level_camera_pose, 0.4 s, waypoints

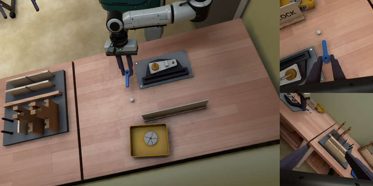R -640 632 654, 31 54 -78, -71 -42 -57, 128. L -176 805 398, -1 94 -33, -100 0 5, 27. Base. Camera 867, -14 93 34, 99 14 0
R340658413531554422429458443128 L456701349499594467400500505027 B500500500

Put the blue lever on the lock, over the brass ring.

R340658414 L486684357503585448400500496000
